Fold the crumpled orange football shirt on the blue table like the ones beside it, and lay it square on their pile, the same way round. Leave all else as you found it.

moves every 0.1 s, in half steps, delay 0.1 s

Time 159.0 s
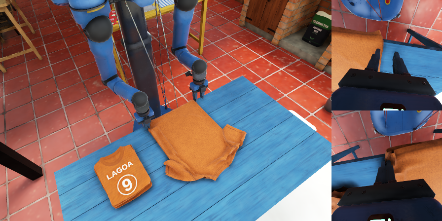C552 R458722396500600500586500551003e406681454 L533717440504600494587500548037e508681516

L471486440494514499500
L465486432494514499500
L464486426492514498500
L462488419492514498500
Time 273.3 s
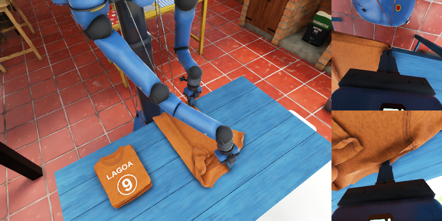C552 R560723337524596484590484541000e482652392 L522724436493600493586509551002e511681517

R504504495
R505502494 L500504500
R505502494
R505502494
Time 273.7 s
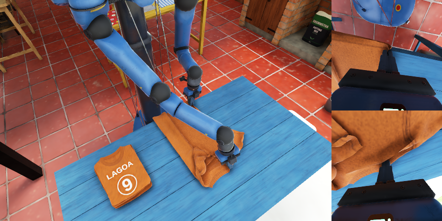C552 R561723337524596484590484541000e483650391 L522724436493600493586509551002e511681517

R504502495
R504502495498500501500
R505502494
R507502495
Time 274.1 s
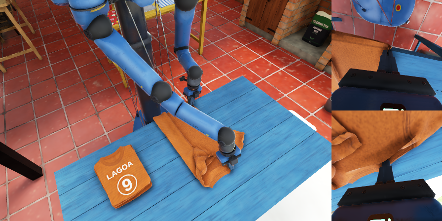C552 R562723335524596483590485541000e485647390 L522724436493600493586509551002e511681517

R505502497
L500502500
hold
hold
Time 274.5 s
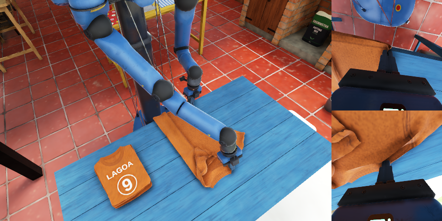C552 R563723335524596483590485541000e486645389 L522724436493600493586509551002e511681517

hold
R499486503
R499474506502500499500
R501472509
R499474513500500500510
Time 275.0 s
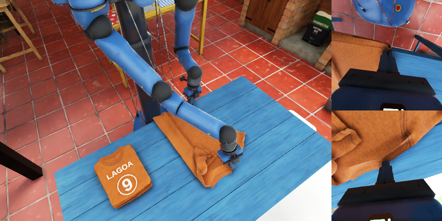C552 R563720336524596484590484541000e485648390 L522724436493600494586509551002e511681517

R504476524497492502507
R509480535493482505510
R518482548492476506500
R525484561493476507505
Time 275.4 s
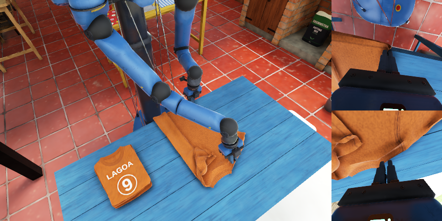C552 R564715342524596483586488549010e483652394 L522724436493600494586509551002e511681517

R529484567493476507500
R530488572492476506505
R527492568492478506500
R526494562495478506500
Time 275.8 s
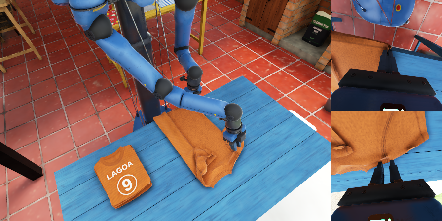C552 R570712357522596481576495565020e485655402 L522724436493600493586509551002e511681517

R522498553496480508500
R520502547497482507504
R518504544499482506500
R515506543499484506500
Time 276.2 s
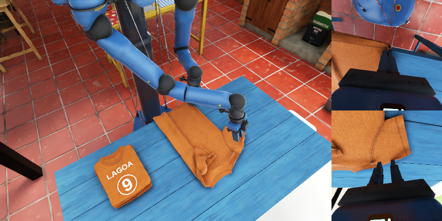C552 R575712370520596481564502577024e489654409 L522724436493600493586509551002e511681517

R514510541499484506500
R514514539497484507504
R513516537498484508500
R512518535500484507500
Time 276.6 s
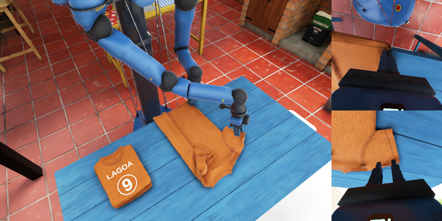C552 R578714378518597482555506583028e491652412 L522724436493600493586509551002e511681517

R511520531499484506500
R509520528499484506500
R505514518
R502504506500496500503
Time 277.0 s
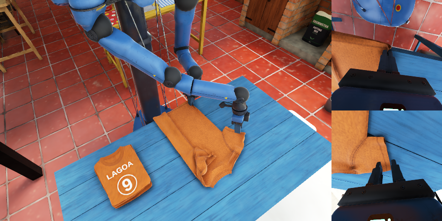C552 R580718384515597483545508589028e495648414 L522724436493600493586509551002e511681517

hold
hold
hold
hold
R500504500
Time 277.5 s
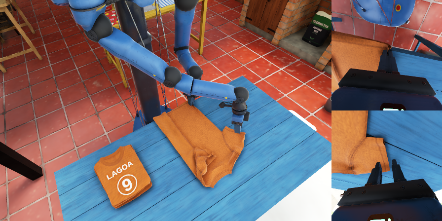C552 R581719385515597483544508589031e495648414 L522724436493600493586509551002e511681517

R499508498
R501508497
R502508499
R500510500
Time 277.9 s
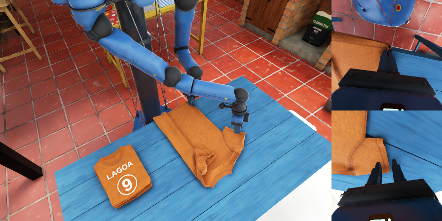C552 R581720384515597483544508589031e496648414 L522724436493600493586509551002e511681517

R498510501
R500508500499502503500
R500508500
R500504500500500500500
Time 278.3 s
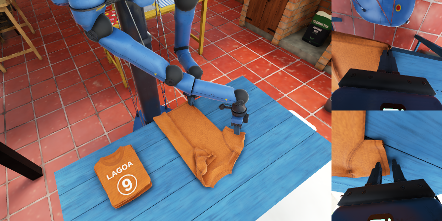C552 R581722384514598483545509589031e497646414 L522724436493600493586509551002e511681517

hold
hold
hold
hold
R502502499
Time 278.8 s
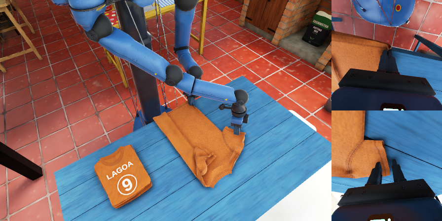C552 R580723384514598483545509589031e497645414 L522724436493600493586509551002e511681517

R502504499
hold
hold
R500502500
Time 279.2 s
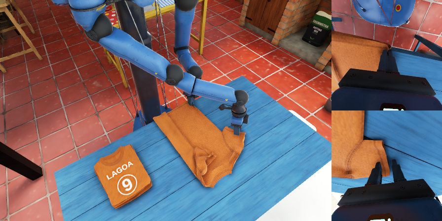C552 R581723384514598483545509589031e498644414 L522724436493600493586509551002e511681517

R500504500
hold
hold
hold
R501504497500500500495
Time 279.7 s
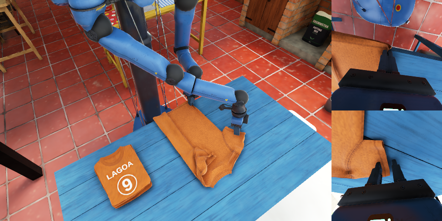C552 R581724384514598483545509589031e498644413 L522724436493600493586509551002e511681517

R499504496
R499502496499500498489
R498502494
R497502495498500501484
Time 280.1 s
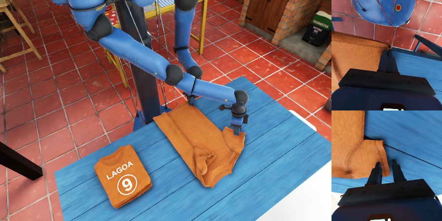C552 R581724384515598484544508589024e498645413 L522724436493600493586509551002e511681517

R497502495
R498502497500500500495
R499502496
R498502497500500500497
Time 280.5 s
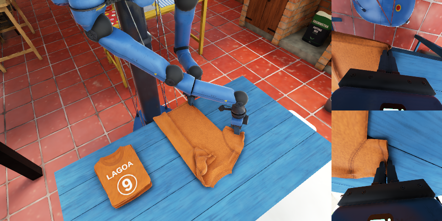C552 R580724383515598483544509589010e497645413 L522724436493600493586509551002e511681517

R497504495
R498504497500500500495
R498504497
hold
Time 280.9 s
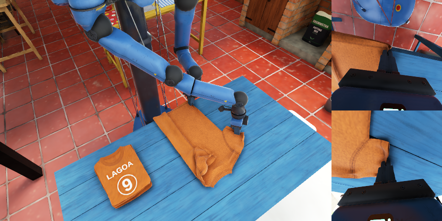C552 R580724382515597483544509589002e497645413 L522724436493600493586509551002e511681517

R499506498
hold
hold
R499504498
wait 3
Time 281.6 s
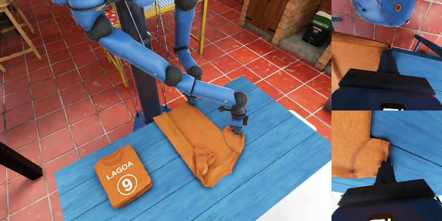C552 R580724382515597483544509589002e497645412 L522724436493600493586509551002e511681517

R499494498499504498500 L502498499499500498500
R497484499499508496500 L499494498
R497474499498508494500 L499488498498498497500
R494470499498510494500 L497486499497498495500
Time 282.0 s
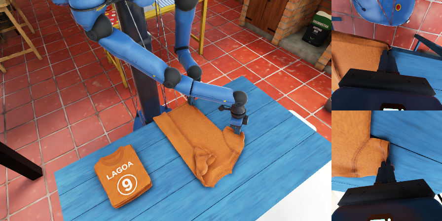C552 R579721381516597482548508587002e495648413 L522723436494600493585509551002e511681517

R492468496498510494500 L494486499495500496500
R491468494498510494500 L496486498496500498500
R487466492498512494500 L495484496498500497500
R486466490499512491500 L494484495497498495500
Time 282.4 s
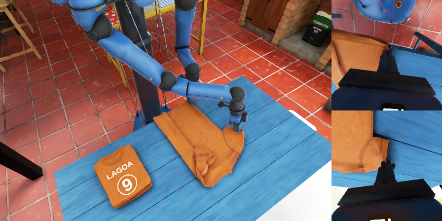C552 R578714381519596479555507583002e490654414 L521720436497599490585508551002e512680519

R482466488499512491500 L492484496495498496500
R478466486497512492500 L489484495495500496500
R475466485497514492500 L488484493497500495500
R473468482499514491500 L487484492497498495500
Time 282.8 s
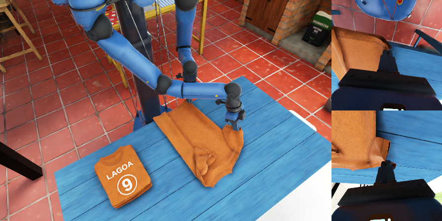C552 R573706378524594476563504578002e484660415 L519716434501599486585506552002e515680519

R471470479499514491500 L487486492495498496500
R466472479497514492500 L486486490495500496500
R463472477497516492500 L483488490497500495500
R460476474499516491500 L482488488495500493500
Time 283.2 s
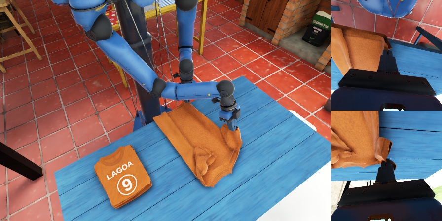C552 R566700373527592472571501570002e478665415 L516713432504598483585505552002e518681518

R459480472499514491500 L481488486494500495500
R459482472496514491500 L479490487495498496500
R456486472496516491500 L480494489495498496500
R454490471499516491500 L482496488497500495500
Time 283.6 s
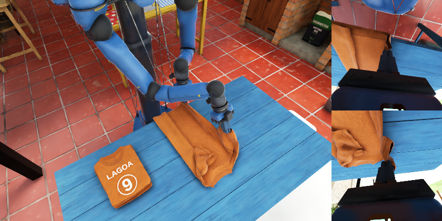C552 R557695367530589467579496562002e471670415 L512711429508598480585504553002e521681515

R455494470507514493500 L481496486499500496500
R455500470513514494500 L478498486501498497500
R455504470515514494500 L479500487502498499500
R456508472518514495500 L481502486503498498500
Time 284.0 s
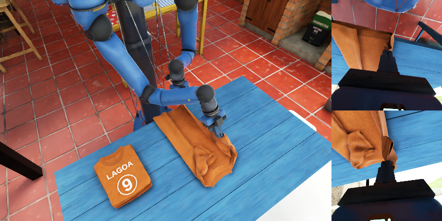C552 R547694361532589469584488552002e464674413 L507711427512597479584502554002e523682511

R459510472518514495500 L482504488
R460514474515514494500 L482504491502500499500
R463518477515514494500 L483506490503500498500
R466518479514512495500 L486506490
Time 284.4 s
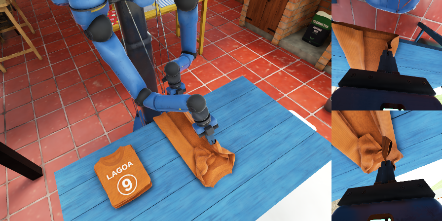C552 R538697355533592477589478541002e459675410 L503712424513597481584499554002e523684505

R479512487508508497500 L492506496
L497502499500498500500
R501500502500500500500
hold
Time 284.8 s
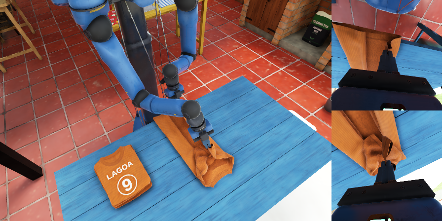C552 R534699352534592480590474535002e456676409 L502712423514597482584498555002e522684503

hold
hold
hold
hold
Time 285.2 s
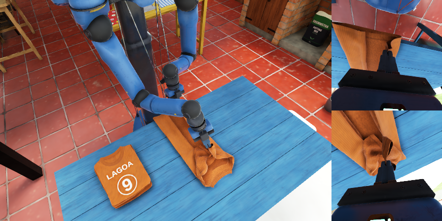C552 R534699352534592481590474535002e456676409 L502712423514597482584498555002e522684503

R489508491508504497500 L493502497502500499500
R479516483514510495500 L488506493
R476524483517512496500 L487508492502500499500
R478530486517512496500 L490510492503500498500
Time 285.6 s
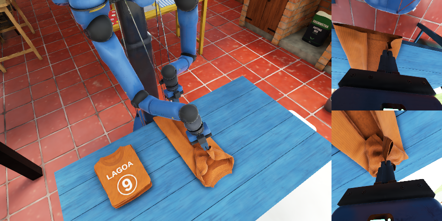C552 R532702350535592485591470529002e455676407 L500713422514597483584497555002e522684501

R480530489514512495500 L492512496
R483530490511512495500 L493514497502500499500
R487530492511510495500 L493514497
R489530495512510497500 L496512498502498499500
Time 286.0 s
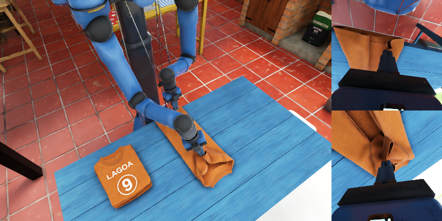C552 R528709348537592492592465518002e452677406 L499716421516598485584495555002e521685499

R492528496512510497500 L498512497
R495528496511508495500 L499512498502500499500
R496526498509508496500 L497510499502500499500
R497522499508508497500 L498510501502498499500
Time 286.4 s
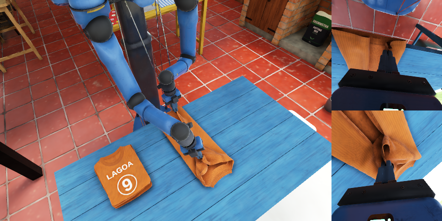C552 R526715347540592498592461508002e450677406 L498719421517598486583494555002e521685498

R500512500506504498500
hold
L500500500
hold
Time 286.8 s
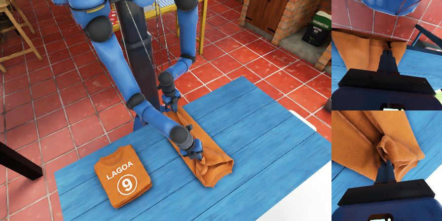C552 R526718346541591500591460504002e449677405 L498720421517598486583493556002e521685498

hold
R498500501500500500518 L500498500500500500518
hold
L500500500
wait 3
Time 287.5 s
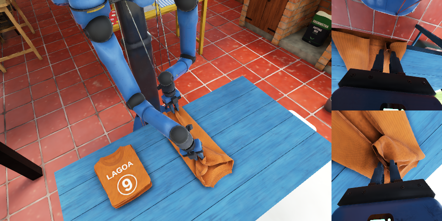C552 R526718347540591500591460504020e449677405 L498720421517598487583493556020e521685498

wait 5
R499500498 L497500499
R498498497 L496498498
R495492496498496501500 L495494496497504499500
R491484497495492503500 L497488495496506501500
R489474495495492503500 L497480495496506501500
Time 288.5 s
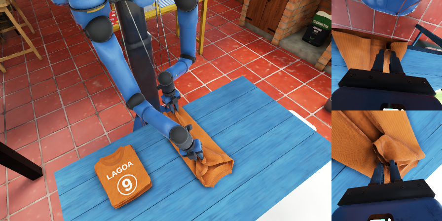C552 R525717346540592500591460506020e449677405 L497720420517597486583494555020e521685498

R487468495495490503500 L497474495494506499500
R485468493495490503500 L495472493494508499500
R487472492495490503500 L497474492496508501500
R489478491494484502500 L505476489497512499500
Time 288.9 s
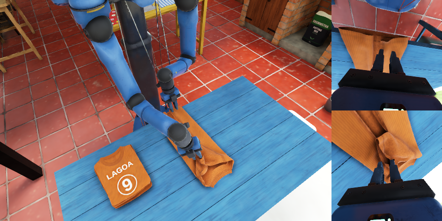C552 R522711345538593499592463514020e449677404 L496715419516597481586496551020e521685497

R490482490495476503503 L514478485499516498503
R493484486493474505500 L525478476499518498500
R496486483493476505500 L533480470499518498500
R498492489497484502500 L523488480
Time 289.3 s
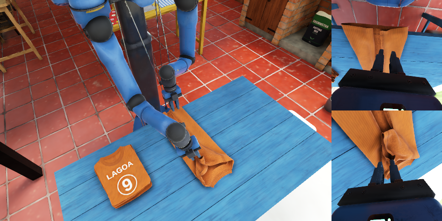C552 R520707342536593500589466530020e451675401 L499709415514596478591496541020e519685496

L507496493500502500500
hold
hold
hold
